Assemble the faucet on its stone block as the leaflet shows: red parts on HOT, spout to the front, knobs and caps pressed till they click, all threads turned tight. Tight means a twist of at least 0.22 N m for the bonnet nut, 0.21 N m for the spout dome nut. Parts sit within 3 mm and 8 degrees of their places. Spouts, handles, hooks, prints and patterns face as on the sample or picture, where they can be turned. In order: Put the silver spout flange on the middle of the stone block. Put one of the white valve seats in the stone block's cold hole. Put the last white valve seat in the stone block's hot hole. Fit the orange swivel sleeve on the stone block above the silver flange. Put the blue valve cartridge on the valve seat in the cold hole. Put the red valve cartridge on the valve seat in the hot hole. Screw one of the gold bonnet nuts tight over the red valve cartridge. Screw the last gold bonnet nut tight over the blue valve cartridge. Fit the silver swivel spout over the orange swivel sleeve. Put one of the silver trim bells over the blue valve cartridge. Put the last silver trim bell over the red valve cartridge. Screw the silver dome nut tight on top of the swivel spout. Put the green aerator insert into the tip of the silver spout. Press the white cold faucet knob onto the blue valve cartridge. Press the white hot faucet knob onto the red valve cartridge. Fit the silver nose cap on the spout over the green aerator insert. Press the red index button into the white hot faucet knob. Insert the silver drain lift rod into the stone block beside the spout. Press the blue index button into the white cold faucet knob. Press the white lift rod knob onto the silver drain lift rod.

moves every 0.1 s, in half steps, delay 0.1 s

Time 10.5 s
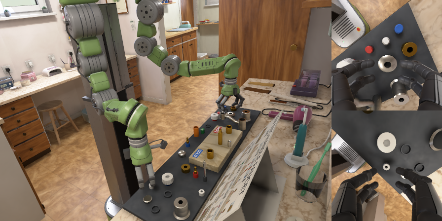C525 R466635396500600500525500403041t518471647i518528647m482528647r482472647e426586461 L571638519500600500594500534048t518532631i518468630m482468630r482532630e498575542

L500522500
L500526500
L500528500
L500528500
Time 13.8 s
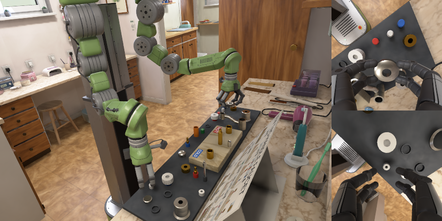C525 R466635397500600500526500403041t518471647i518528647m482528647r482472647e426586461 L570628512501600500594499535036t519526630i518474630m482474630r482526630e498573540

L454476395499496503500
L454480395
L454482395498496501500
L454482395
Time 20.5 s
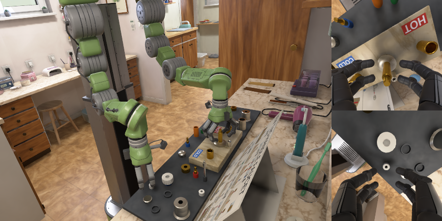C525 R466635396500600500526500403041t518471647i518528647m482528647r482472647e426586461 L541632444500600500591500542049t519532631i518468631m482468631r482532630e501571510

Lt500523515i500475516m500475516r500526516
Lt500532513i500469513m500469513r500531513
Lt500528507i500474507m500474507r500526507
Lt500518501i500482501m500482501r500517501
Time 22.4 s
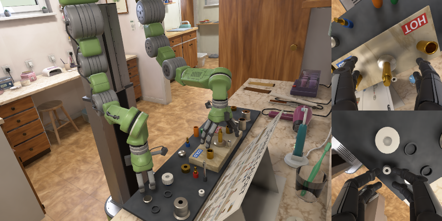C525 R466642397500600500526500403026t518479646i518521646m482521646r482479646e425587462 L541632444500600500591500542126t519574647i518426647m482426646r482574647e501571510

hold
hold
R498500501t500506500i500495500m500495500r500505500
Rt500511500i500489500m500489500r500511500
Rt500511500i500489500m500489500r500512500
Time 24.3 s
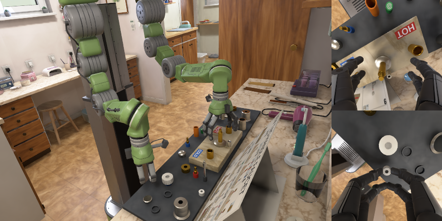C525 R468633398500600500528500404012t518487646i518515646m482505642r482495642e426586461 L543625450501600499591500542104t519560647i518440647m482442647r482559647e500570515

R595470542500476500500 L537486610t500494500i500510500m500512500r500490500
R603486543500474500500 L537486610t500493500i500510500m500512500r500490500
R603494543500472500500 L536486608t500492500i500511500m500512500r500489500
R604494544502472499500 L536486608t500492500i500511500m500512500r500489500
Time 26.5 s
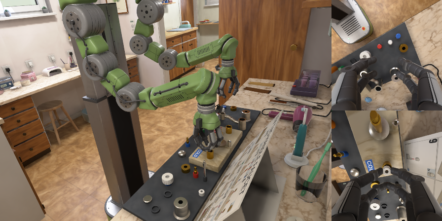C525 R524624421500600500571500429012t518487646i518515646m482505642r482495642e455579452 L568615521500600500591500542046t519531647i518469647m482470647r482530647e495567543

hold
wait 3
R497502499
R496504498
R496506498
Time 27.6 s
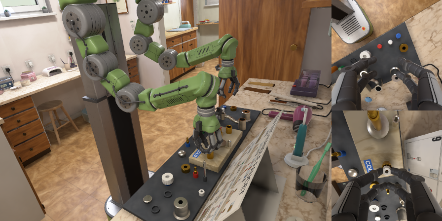C525 R524627420500600500571500429012t518487646i518515646m482505642r482495642e455580452 L568615520500600500591500542046t519531647i518469647m482470647r482530647e495567543

R497510499
R497508499
R496510500
hold
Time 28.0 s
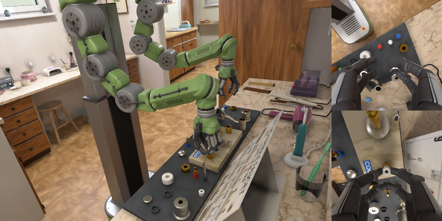C525 R524628420501600500571499429012t518486646i518514645m482505642r482495642e455580452 L568615521500600500591500542046t519531647i518469647m482470647r482530647e495567543

hold
hold
Re503490501
hold
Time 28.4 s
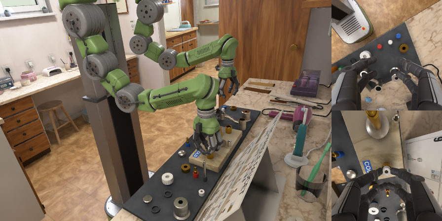C525 R524628421501600500571499429012t518486646i518514645m482505642r482495642e455581452 L568615520500600500591500542046t519531647i518469647m482470647r482530647e495567543

R496510500499500503500
hold
hold
R496502500t500514494i500481492m500486493r500513493
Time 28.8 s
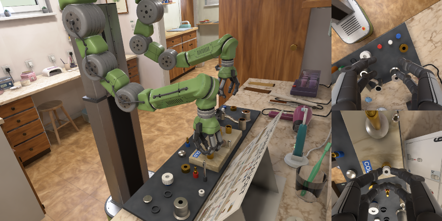C525 R524628421501600500571499429012t518486646i518514645m482505642r482495642e455580452 L568615521500600500591500542046t519531647i518469647m482470647r482530647e495567543

R496496500t500501500i500499500m500499500r500501500
R496496500t500499500i500501500m500501500r500499500
R496496500t500499500m500501500r500499500
R496490500t500498499i500501499m500501499r500499499
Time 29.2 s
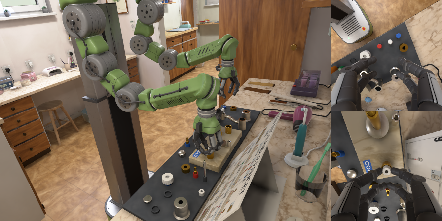C525 R524628420500600500571500429016t518484647i518516646m482507643r482493643e455580452 L568615520500600500591500542046t519531647i518469647m482470647r482530647e495567543

R497482502t500498500i500501500m500502500r500498500
R491478508t500491500i500509501m500512502r500487502
R484482516t500486500i500515501m500520503r500480503
R476490523t500487500i500515501m500521503r500479503
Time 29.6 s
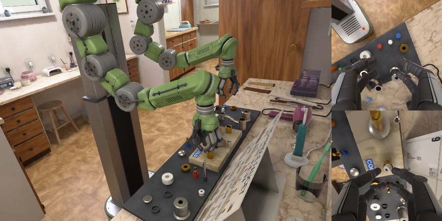C525 R523625421500600500571500429027t518478646i518521646m482513644r482486644e454579452 L568615520500600500591500542046t519531647i518469647m482470647r482530647e495567543

R474496524t500492500i500509500m500515502r500485502
R477504520i500504500
R485510513m500504500r500496500
R492512507m500502500r500498500
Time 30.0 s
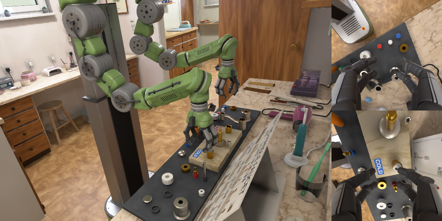C525 R518625426500600500571500429049t518467646i518532646m482531646r482469647e450581455 L568615520500600500591500542046t519531647i518469647m482470647r482530647e495567543

R497512502
R497516502
R497520502
R495526503i500501502
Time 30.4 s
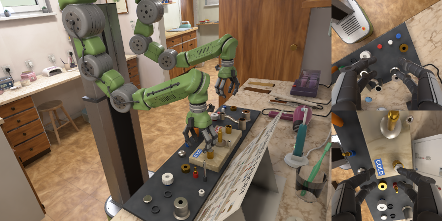C525 R518626426502600499571498429049t518467646i518532645m482532646r482467646e449582456 L568615520500600500591500542046t519531647i518469647m482470647r482530647e495567543

R495532503i500502503
R499518498
R497512499
R496510500i500500499
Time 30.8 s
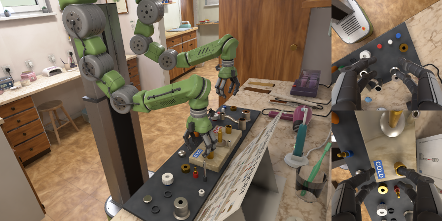C525 R518630426500600500571500429050t518467646i518533647m482532646r482467646e448583456 L568615520500600500591500542046t519531647i518469647m482470647r482530647e495567543

R497510502
R496510500
Ri500501501
hold
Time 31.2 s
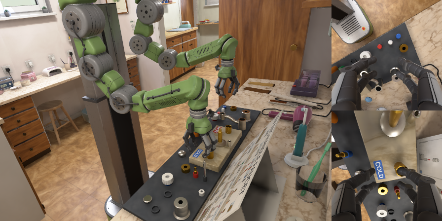C525 R518631426501600499571499429049t518467646i518532645m482532646r482467646e448583456 L568615521500600500591500542046t519531647i518469647m482470647r482530647e495567543

hold
R496504500
R496498500i500503502 L497498499
R496488500
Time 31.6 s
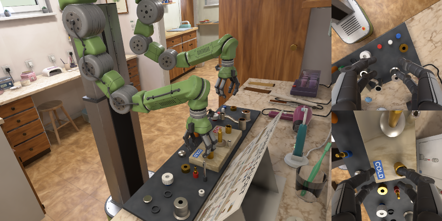C525 R518631426501600499571499429049t518467646i518532646m482532646r482467646e448583456 L568615520500600500591500542046t519531647i518469647m482470647r482530647e495567543

R497474499
R497448499
R497428495i500499499
R493424472500506500500
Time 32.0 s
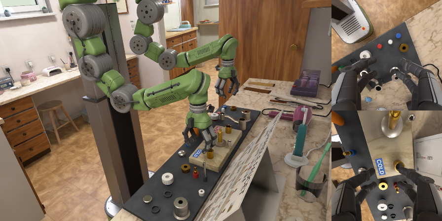C525 R518624426500600500571500429052t518467646i518535647m482532646r482467646e449582456 L568615520500600500591500542046t519531647i518469647m482470647r482530647e495567543

R485440446501514502500
R481476423501518502500
R481512410500520500500
R479534406500522500500
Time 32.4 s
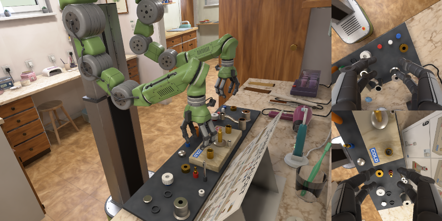C525 R515615414500600500564500423050t518467646i518533646m482532646r482467646e452577451 L568615520500600499591500542046t519531647i518469647m482470647r482530647e495567543

R477538407500522500500
R478540409497522499500
R477542412497522499500
R481550423497518499500
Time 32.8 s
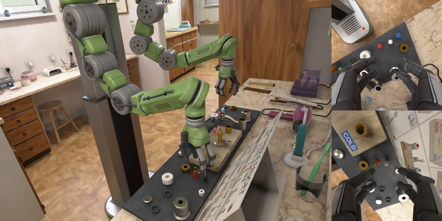C525 R511623394500600501550501414050t518467646i518533646m482532646r482467646e453578443 L568615520500600500591500542046t519531647i518469647m482470647r482530647e495567543

R486556439497514499500
R492550466499508498500
R496536489499504498500
R498520501
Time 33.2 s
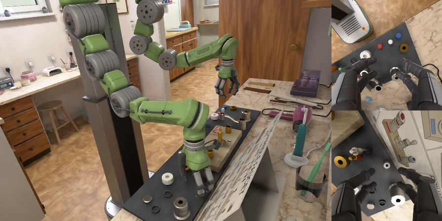C525 R508634383500600501543501410050t518467646i518533646m482532646r482467646e454578437 L568615520500600500591500542046t519531647i518469647m482470647r482530647e495567543

hold
hold
hold
hold
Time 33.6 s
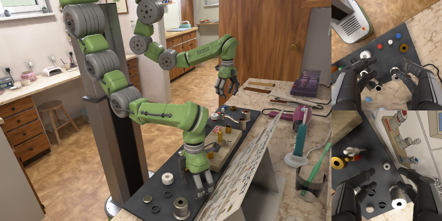C525 R509636383500600500542500409050t518467646i518533646m482532646r482467646e453578437 L568615520500600500591500542046t519531647i518469647m482470647r482530647e495567543

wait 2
R498506501t500505500i500495500m500495500r500505500
R498516501t500510500i500489500m500490500r500510500
R499524503t500506498i500490498m500491498r500510498
R501526502t500501500i500499500m500499500r500501500
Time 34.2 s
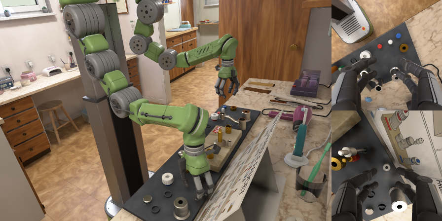C525 R509637383500600500542500409041t518472647i518529647m482528646r482471647e453578437 L568615520500600500591500542046t519531647i518469647m482470647r482530647e495567543

R498524501t500503501i500498501m500498501r500502501
R498516501t500507499i500490498m500490498r500510498
R498508501t500518494i500474491m500475491r500526491
R498502501t500502500i500498500m500498500r500502500
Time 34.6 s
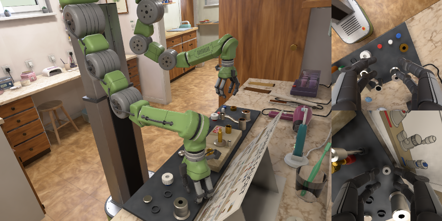C525 R509642383500600500542500409024t518479646i518519645m482519645r482481645e453579437 L568615520500600500591500542046t519531647i518469647m482470647r482530647e495567543

Rt500495502i500508503m500508503r500492503
Rt500494503i500511504
Rt500496501i500506502
Rt500502500i500497500m500498500r500502500
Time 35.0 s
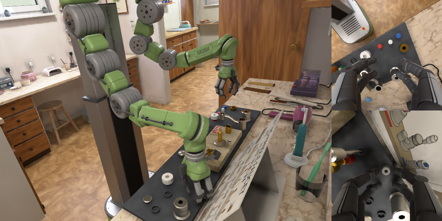C525 R509643383500600500542500409029t518478647i518523647m482521646r482479646e453579437 L568615520500600500591500542046t519531647i518469647m482470647r482530647e495567543

R498500501t500509499i500490499m500491500r500509500
Rt500512500i500487499m500489500r500511500
R498500501t500506498i500490497m500492498r500509497
Rt500514494i500478490m500481491r500520490
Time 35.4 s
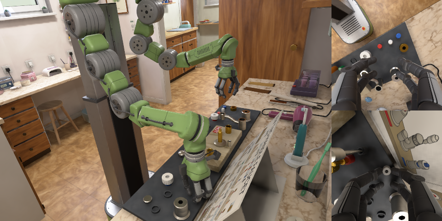C525 R509643383500600500543500409015t518485647i518516647m482513646r482487647e453579437 L568615520500600500591500542046t519531647i518469647m482470647r482530647e495567543

Rt500523487i500466480m500471482r500529482
Rt500525486i500465479m500473483r500527483
Rt500526486i500465479m500474484
hold
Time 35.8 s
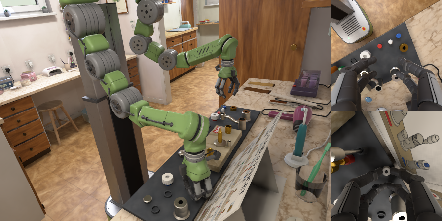C525 R509643383500600500543500409012t518486645i518514646m482506642r482496642e453579437 L568615520500600500591500542046t519531647i518469647m482470647r482530647e495567543

Rt500525487i500464479
hold
R498496501
R498486501
R498470501
R498444501
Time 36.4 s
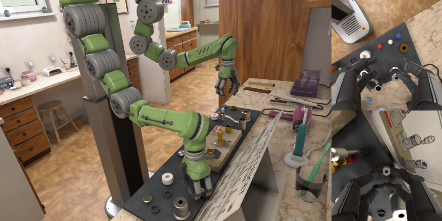C525 R509641383500600500543500409012t518486645i518514646m482506642r482496642e453579437 L568615520500600500591500542046t519531647i518469647m482470647r482530647e495567543

R500420504
R505406513500498500500
R513402527500494500500
R530420552501486502500
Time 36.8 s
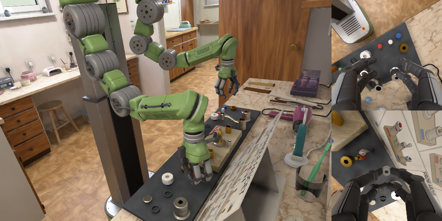C525 R509625385501600500543499410012t518486645i518514646m482506642r482496642e454577437 L568615520500600500591500542046t519531647i518469647m482470647r482530647e495567543

R543444575501480502500
R552470590501478502500
R553486597501476502500
R554492598500476500500
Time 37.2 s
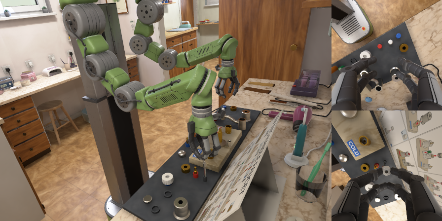C525 R519615400500600500555500417012t518486645i518514646m482506642r482496642e457575442 L568615520500600500591500542046t519531647i518469647m482470647r482530647e495567543

R553494597502476499500
R552494595502476499500
R553494597502474499500
R553494597500476500500
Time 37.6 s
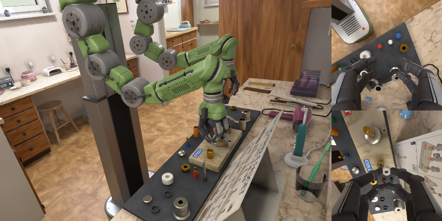C525 R530614421500600500569500428012t518486645i518514646m482506642r482496642e462574449 L568615520500600500591500542046t519531647i518469647m482470647r482530647e495567543

R555494596500476500500
R554494594502476499500
R553494597502476499500
R552498595502476499500
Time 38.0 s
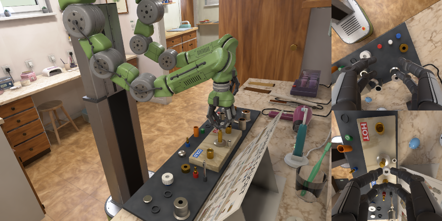C525 R542613441499600500581500441012t518486645i518514646m482506642r482496642e469572456 L568615520500600500591500542046t519531647i518469647m482470647r482530647e495567543

R550506591502476499500
R541530576501480497500
R530552557501486497500
R514556529
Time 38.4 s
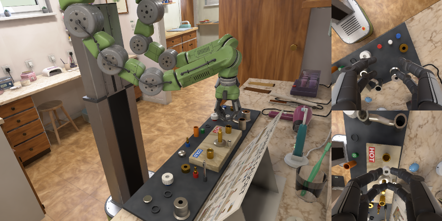C525 R552617458499600499589500455012t518486645i518514646m482506642r482496642e476569463 L568615520500600500591500542046t519531647i518469647m482470647r482530647e495567543

R504540507501498497500
R497520499
hold
Re502488499
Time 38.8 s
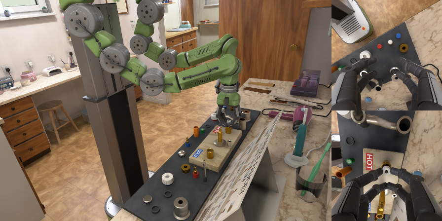C525 R554624461500600500590500456012t518486645i518514646m482506642r482496642e477570464 L568615520500600500591500542046t519531647i518469647m482470647r482530647e495567543

hold
Re503488498
Re503488498
Re503488498
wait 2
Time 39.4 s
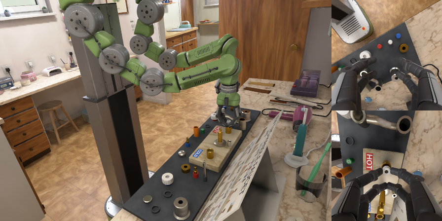C525 R554624461500600500590500456012t518486645i518514646m482506642r482496642e477570464 L568615520500600500591500542046t519531647i518469647m482470647r482530647e495567543

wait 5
R496498498
hold
hold
hold
R496506500
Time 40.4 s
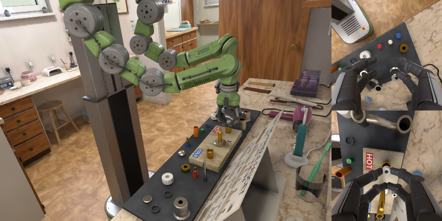C525 R553624461500600500590500456012t518486645i518514646m482506642r482496642e476570464 L568615520500600500591500542046t519531647i518469647m482470647r482530647e495567543

R497512502
R497516502
R497512499
R497510499
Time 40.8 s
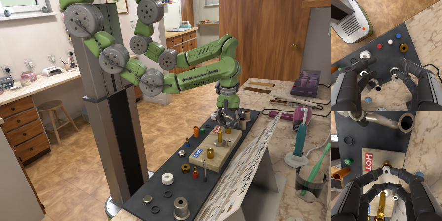C525 R553627461500600500590500456012t518486645i518514646m482506642r482496642e476571465 L568615520500600500591500542046t519531647i518469647m482470647r482530647e495567543

R497508499
R497508499
R497510499
hold
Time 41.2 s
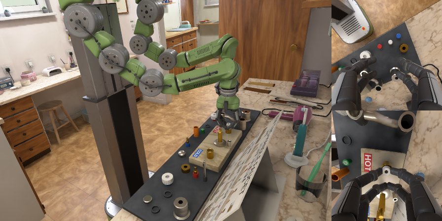C525 R554628461501600500590499456012t518486645i518514645m482506642r482496642e476571464 L568614520500600500591500542046t519531647i518469647m482470647r482530647e495567543

hold
R496502500t500520491i500473487m500480489r500519490
R496496500t500507498i500490497m500493497r500507497
R496496500t500499500i500500501m500501500r500499500
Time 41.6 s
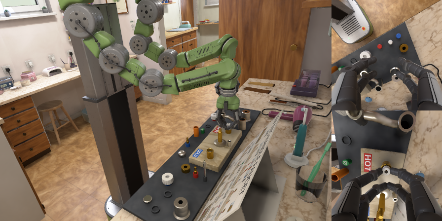C525 R554628461501600500590499456013t518485646i518514645m482506642r482495642e476571464 L568615520500600500591500542046t519531647i518469647m482470647r482530647e495567543

R496494500i500501500
R496488500t500499499i500501499m500501499r500499499
R497482499t500498500i500501499m500501500r500498500
R506480494t500494500i500505499m500508501r500492501
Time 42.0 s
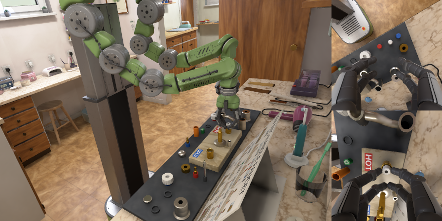C525 R553627461500600500590500456018t518483646i518516646m482508643r482493642e476571464 L568615520500600500591500542046t519531647i518469647m482470647r482530647e495567543

R516482488t500487500i500512500m500516503r500483503
R526488485t500485501i500515501m500521503r500478504
R528496484t500491500i500512501m500517502r500482503
R523504487t500496500m500511501
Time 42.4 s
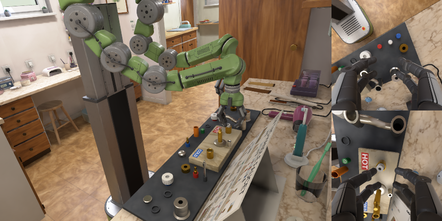C525 R557624459500600500590500456039t518471646i518526646m482521645r482479645e480568464 L568615520500600500591500542046t519531647i518469647m482470647r482530647e495567543

R511508491t500499500r500495500
R502510496r500497500
R499508498i500501500
R497510499m500501500
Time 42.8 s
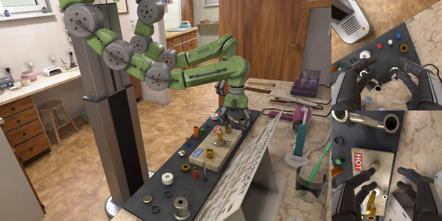C525 R561626457500600500590500456049t518467646i518532646m482532646r482468646e483565463 L568615520500600500591500542046t519531647i518469647m482470647r482530647e495567543

R496514500
R496518500
R496522500
R496520500
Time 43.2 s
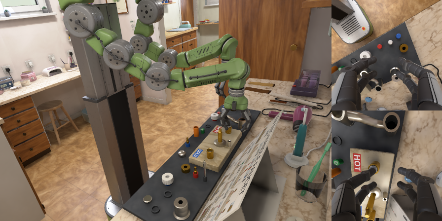C525 R561628457500600500590500456049t518468646i518533646m482533646r482467646e483565463 L568615520500600500591500542046t519531647i518469647m482470647r482530647e495567543

R496518500t500499501
R496520500
R495520499
hold
